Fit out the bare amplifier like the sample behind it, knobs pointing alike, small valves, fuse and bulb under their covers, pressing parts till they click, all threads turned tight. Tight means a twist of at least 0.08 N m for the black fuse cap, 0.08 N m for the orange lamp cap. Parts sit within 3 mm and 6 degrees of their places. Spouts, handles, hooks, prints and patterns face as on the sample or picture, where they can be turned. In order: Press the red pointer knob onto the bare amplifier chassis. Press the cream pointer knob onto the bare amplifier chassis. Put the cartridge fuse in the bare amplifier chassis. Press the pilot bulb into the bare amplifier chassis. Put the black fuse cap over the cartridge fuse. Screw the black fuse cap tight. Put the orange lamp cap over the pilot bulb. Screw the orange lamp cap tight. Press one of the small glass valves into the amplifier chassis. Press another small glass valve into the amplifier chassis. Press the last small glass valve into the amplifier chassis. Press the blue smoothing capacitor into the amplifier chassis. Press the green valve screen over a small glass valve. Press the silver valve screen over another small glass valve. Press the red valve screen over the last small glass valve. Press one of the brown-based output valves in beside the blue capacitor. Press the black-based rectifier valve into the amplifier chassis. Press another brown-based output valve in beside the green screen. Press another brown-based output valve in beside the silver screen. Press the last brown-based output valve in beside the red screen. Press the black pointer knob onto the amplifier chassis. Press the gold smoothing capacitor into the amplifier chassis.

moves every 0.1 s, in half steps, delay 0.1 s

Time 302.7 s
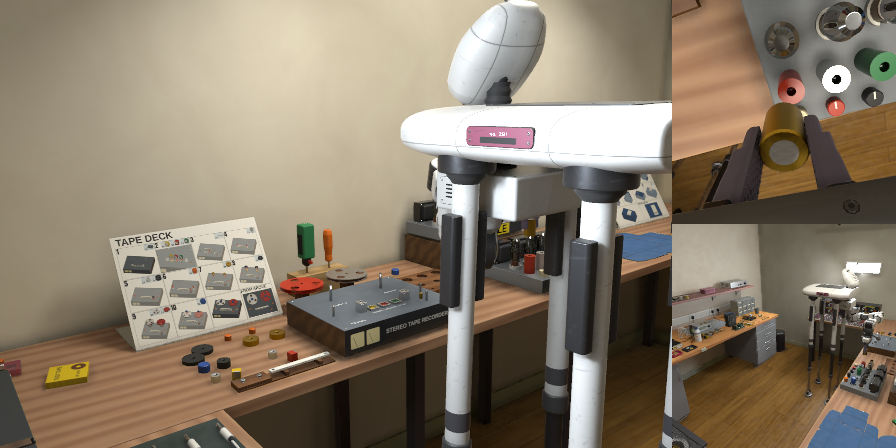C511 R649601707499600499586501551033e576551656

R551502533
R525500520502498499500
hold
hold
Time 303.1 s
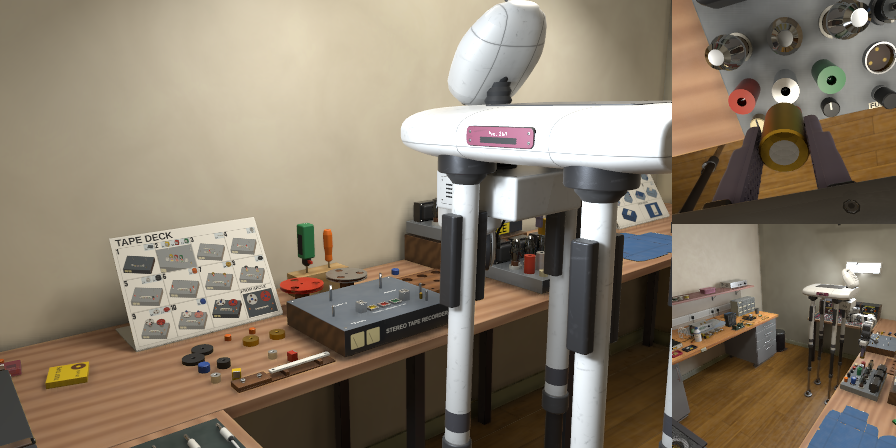C511 R660601714499600499585501552033e595555653

hold
hold
B500498500
B500492500
B500484500
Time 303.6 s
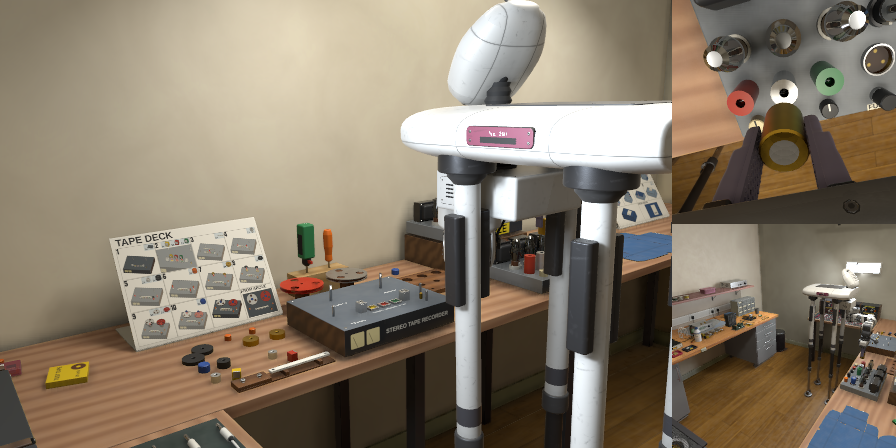C511 R660601714499600500585501553033e595555653

B500475500
B500467500
B500462500
B501460500
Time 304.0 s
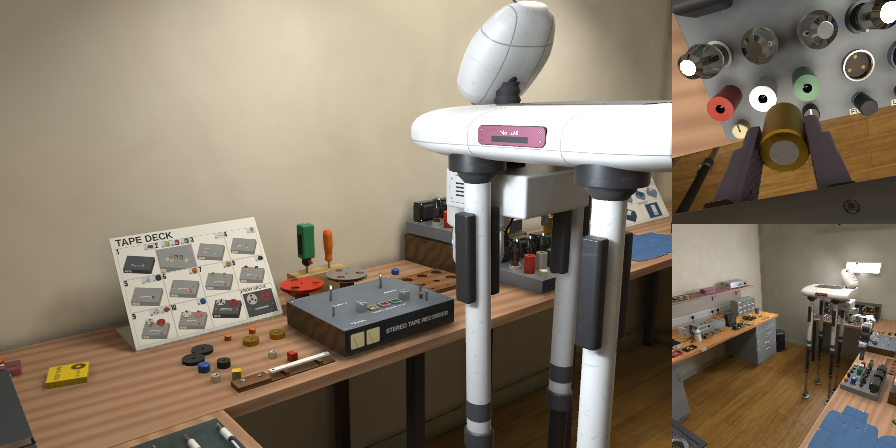C511 R667601719499600500585501553033e602555658

B501460500
B501461501
B500465501
B500471500
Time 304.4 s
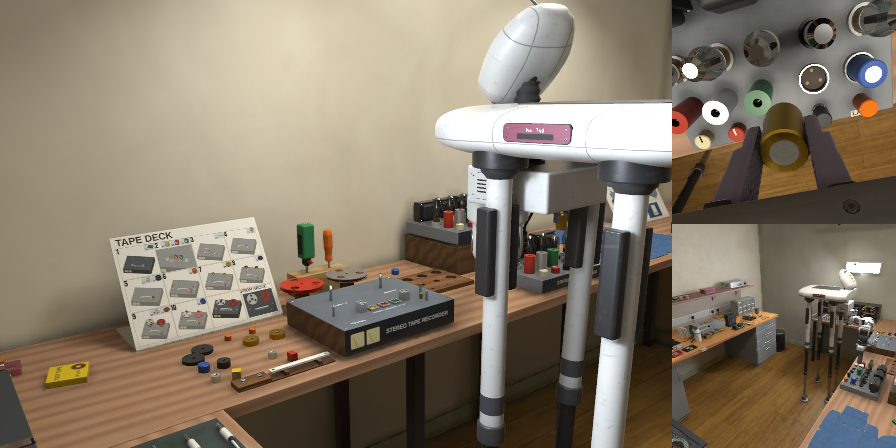C511 R680601729499600500585501553033e615555668

B500479500
B500488500
hold
hold
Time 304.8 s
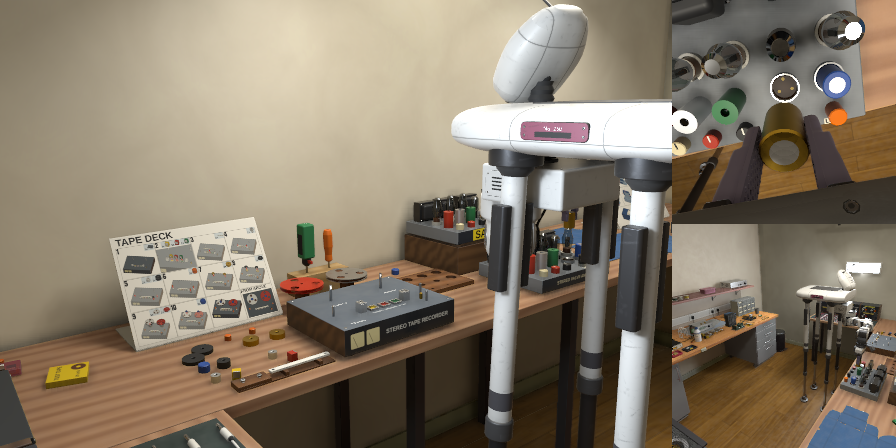C511 R688601734499600500585501553033e622555673

hold
hold
hold
hold
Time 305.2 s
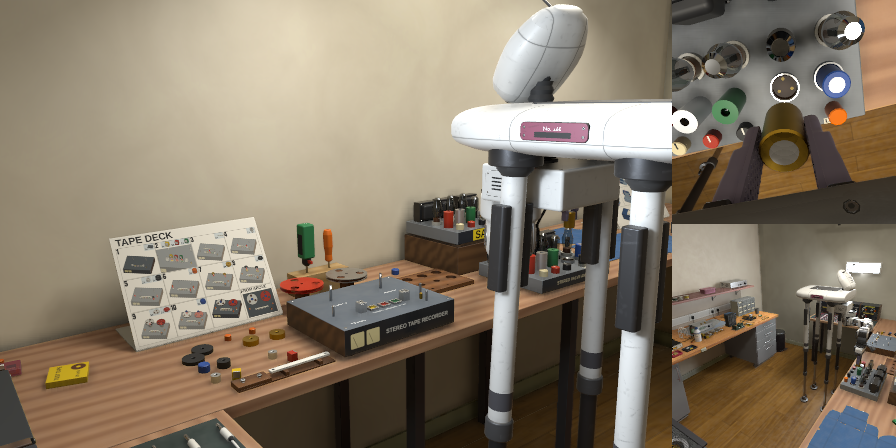C511 R688601734499600500585501553033e622555673

hold
R500520500
R500540500
R500554500
R502550499
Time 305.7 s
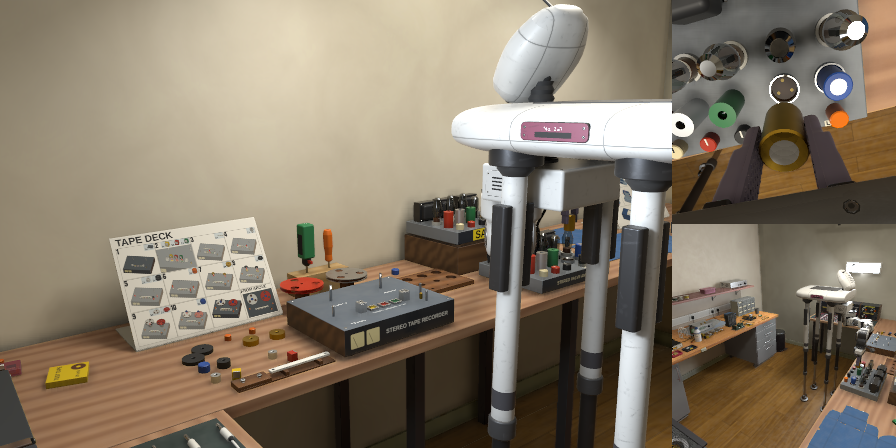C511 R688605734499600500585501553033e621557674

R501552497
R499550498
R500552500
R502550499e495520504
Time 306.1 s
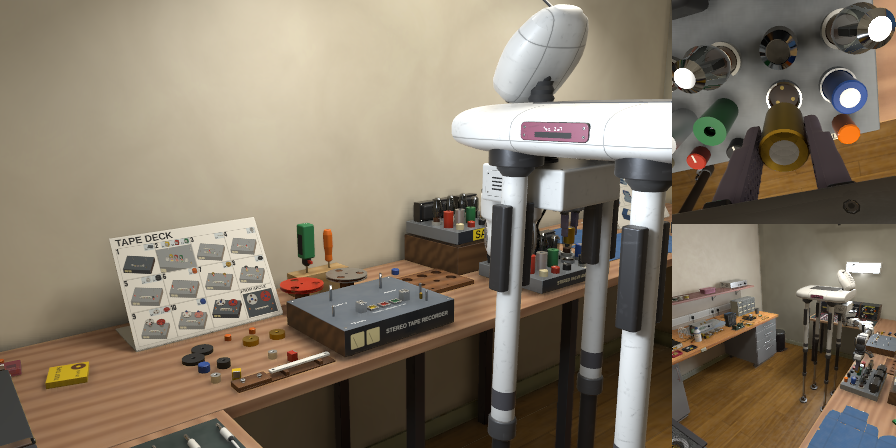C511 R688615733499600500585501553033e619562675

R502552499e497518503
R500548500
R500540500
R500528500
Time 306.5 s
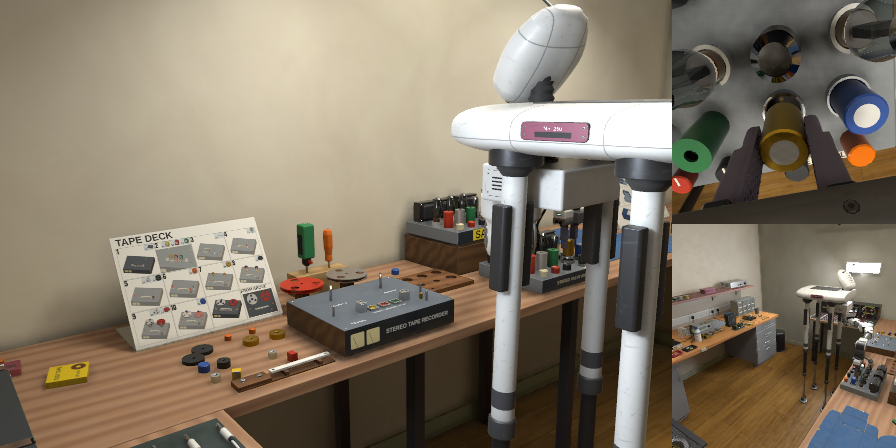C511 R688625733499600500585501553033e618566676

R500520500
R500522500
R500530500
R500532500
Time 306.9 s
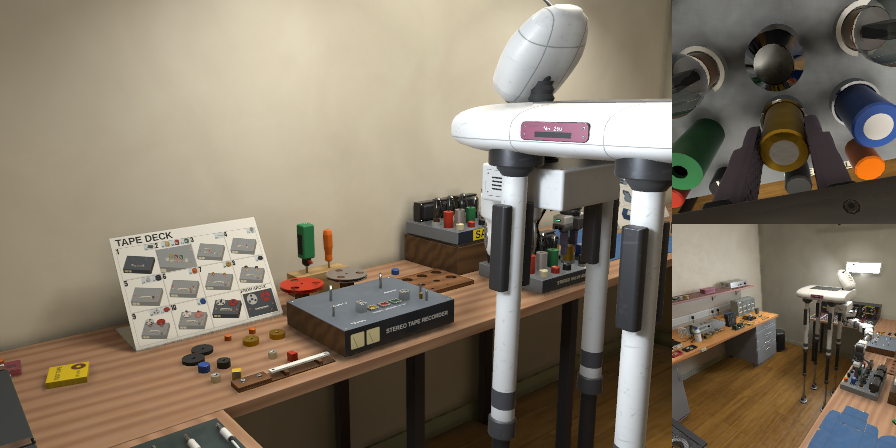C511 R688629733500600500585500553033e618568677

R500532500
hold
hold
R500532500
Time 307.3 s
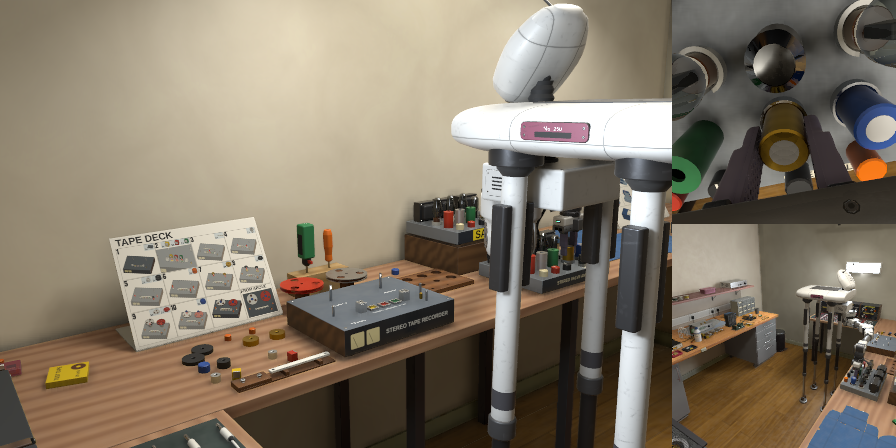C511 R688630733500600500585500553033e618569677

R500532500
hold
hold
R500516500
R500502500498500501510
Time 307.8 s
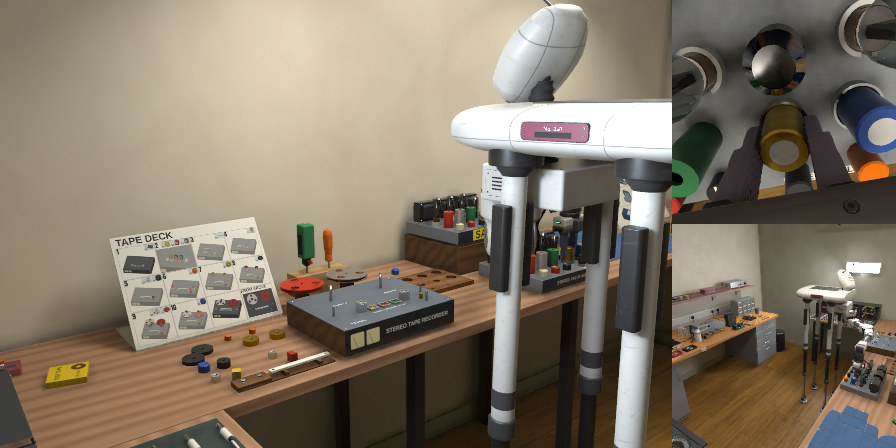C511 R688631733500600500585500553033e618569677

R500500500
R500498500
hold
hold
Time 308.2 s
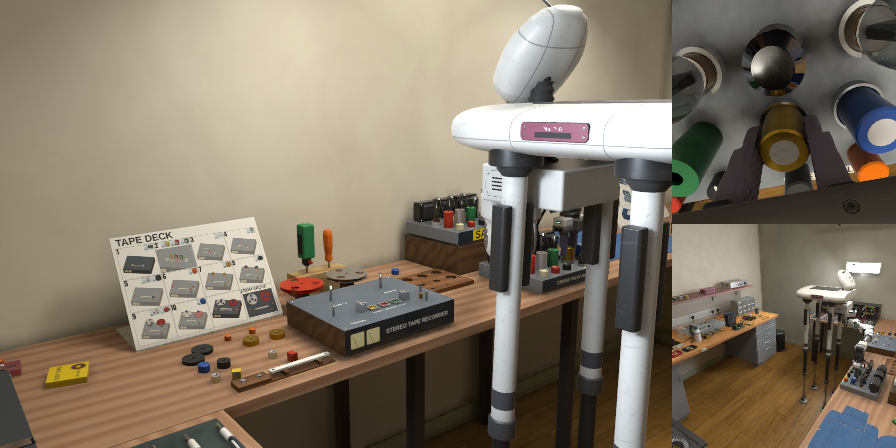C511 R688631733499600500585501553036e618569677

hold
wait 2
R500482500
R500462500e503474497
R494438496
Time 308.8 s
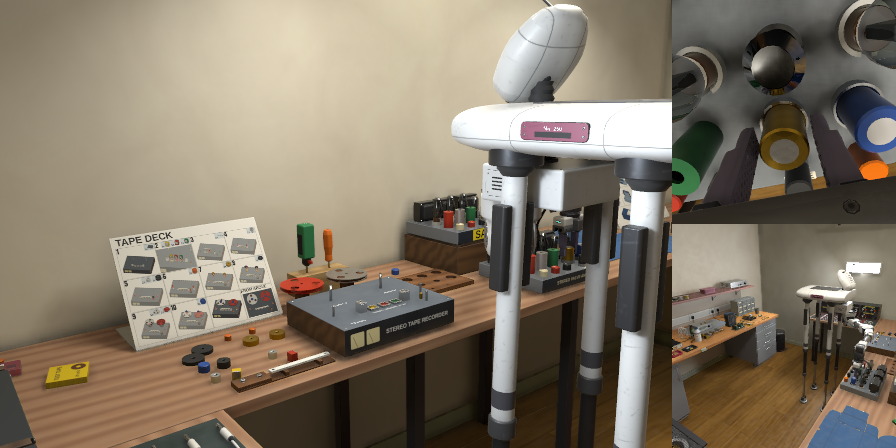C511 R688630733499600499585501553043e618569677

R483424490
R460420476
R437428463
R421440455e392452499
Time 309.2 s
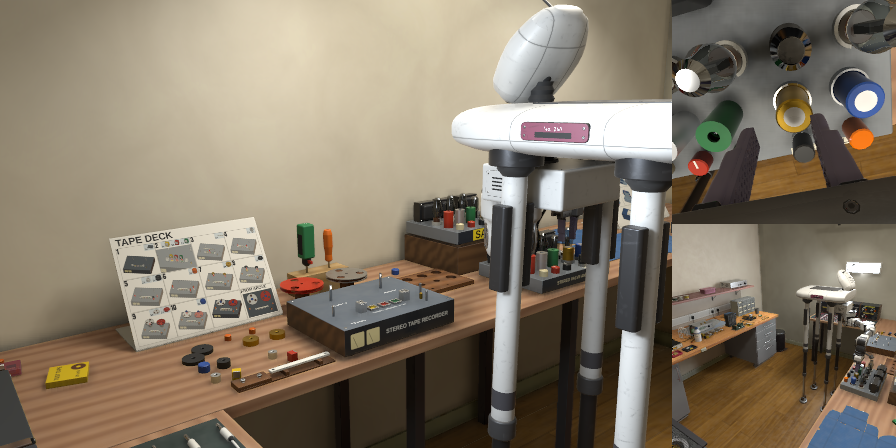C511 R685616731499600500585501553043e613561676

R415448451e388454492
R411458448e388460486
R410464444e390470480
R408468445e394474474
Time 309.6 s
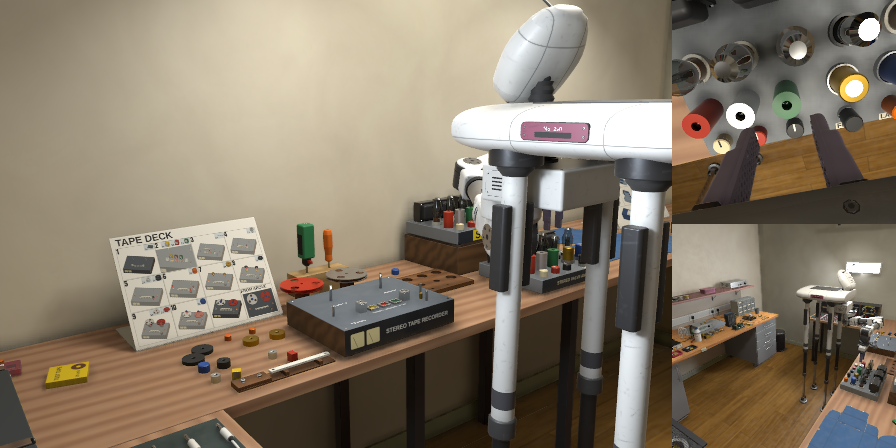C511 R668605722500600500585500553043e591552676

R405470444e396476467
R405472444e400478463
R407476443498500501540e403482458
R413480447498500501540e410486455
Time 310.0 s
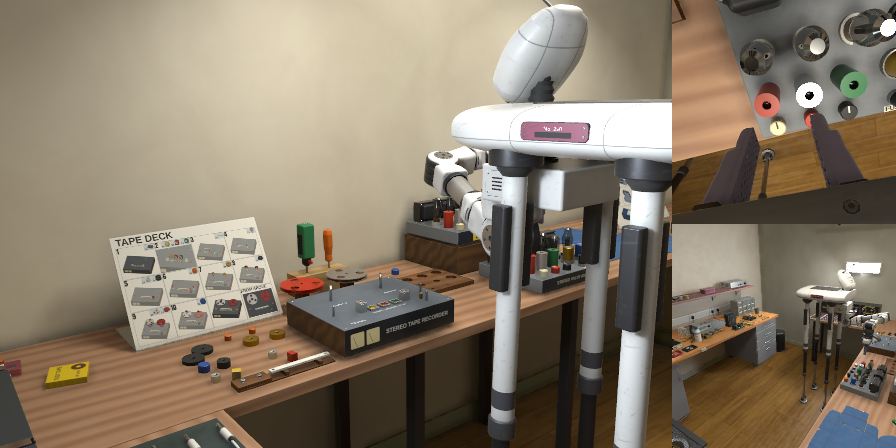C511 R650598711500600500585500553043e570547669

R420484453500500500540e421490455
R436488461500500500540e436494461
R454490472498500501540
R476496484498500501540
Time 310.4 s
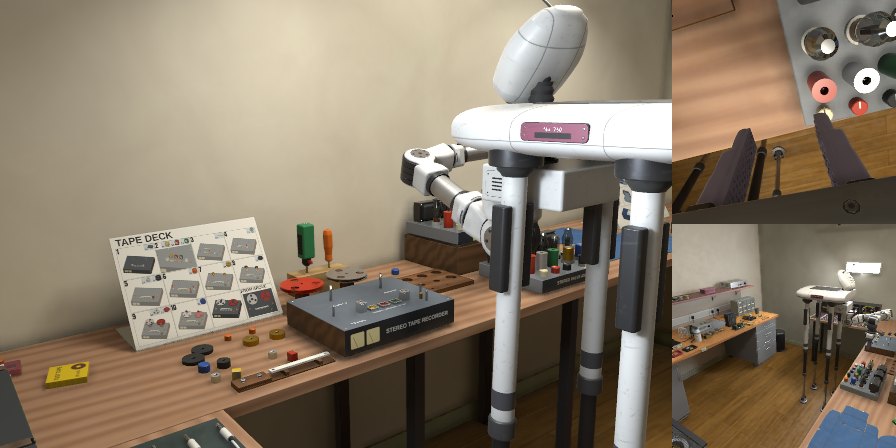C511 R634595702500600501585500553056e554545661

R490500496498500501539
hold
hold
hold
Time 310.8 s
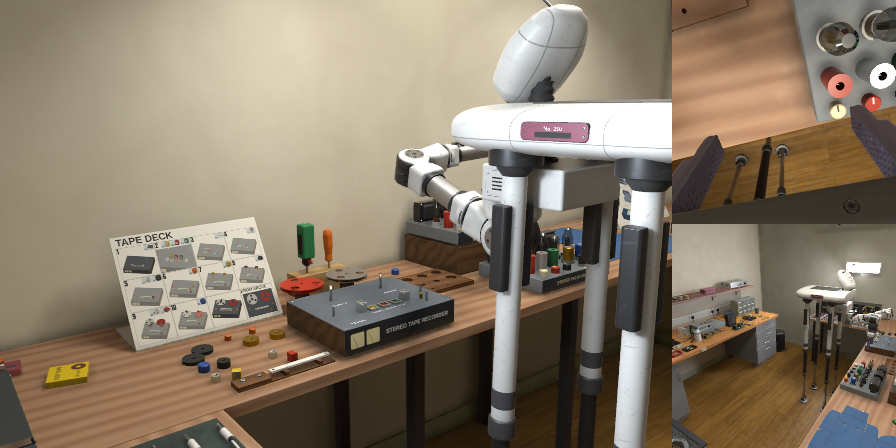C511 R631594700500600500585500553109e551545659

hold
hold
hold
hold
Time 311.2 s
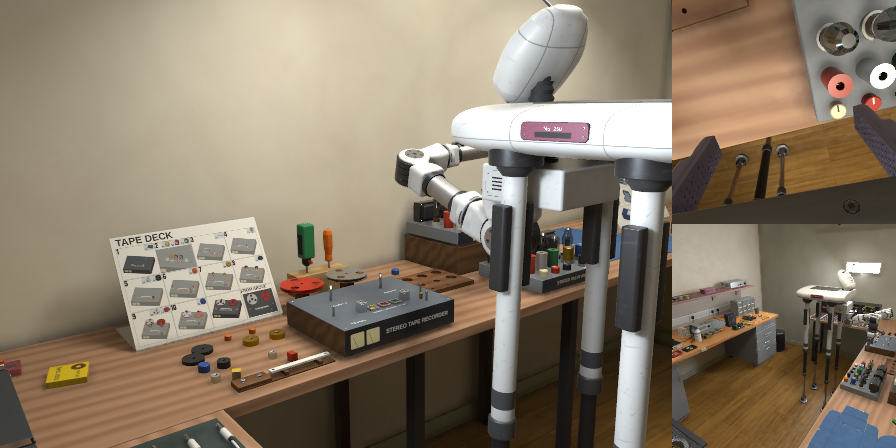C511 R631594700500600499585500553109e551545659

hold
hold
hold
hold
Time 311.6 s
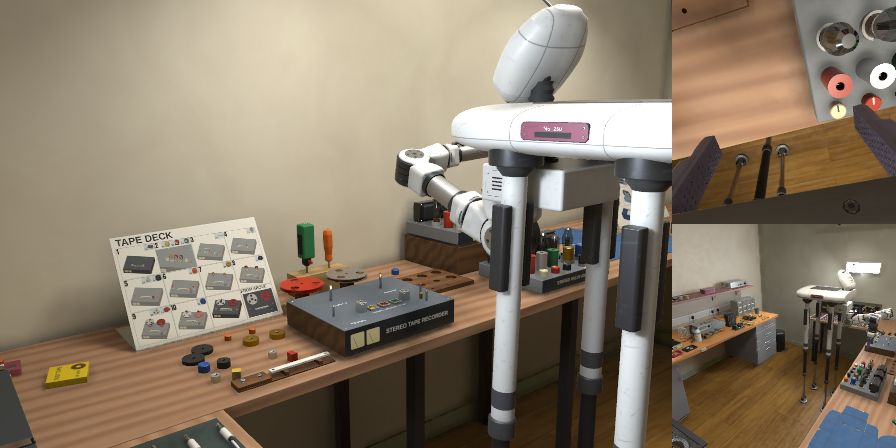C511 R631594700500600499585500553109e551545659

done
